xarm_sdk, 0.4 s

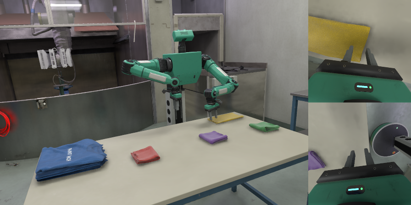R 439 -323 950, -1 1 -100, -100 6 1, 30. L 532 -35 837, 0 16 -99, -4 -99 -16, 40. Base. Camera 1783 -1113 1383, -89 40 -23, 43 90 -7
right.set_servo_cartesian([439.4, -322.8, 949.6, 179.6, 0.3, -93.2])
right.set_gripper_position(232)
left.set_servo_cartesian([531.9, -35.2, 836.5, -171.0, 0.4, -2.1])
left.set_gripper_position(310)
base.move(0.0, 0.0, 0.0)

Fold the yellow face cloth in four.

right.set_servo_cartesian([439.4, -322.9, 949.5, 179.6, 0.3, -93.2])
left.set_servo_cartesian([532.6, -35.6, 814.1, -171.1, 0.3, -2.1])
base.move(-0.1, 0.0, 0.0)
